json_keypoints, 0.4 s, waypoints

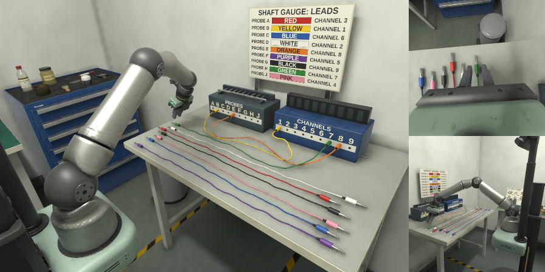R 640 338 61, 0 50 -87, 100 0 0, 22. Base. Camera -68 -597 557, 60 64 -47, 70 -71 -7
{"arm": {"points": [639.6, 278.0, 165.1, 618.6, 337.7, 61.1, 660.6, 337.9, 61.2]}, "base": [0.0, 0.0, 0.000]}

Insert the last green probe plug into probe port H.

{"arm": {"points": [638.2, 276.2, 120.6, 616.7, 335.8, 16.5, 658.8, 336.3, 16.6]}, "base": [0.2, 0.0, 0.000]}
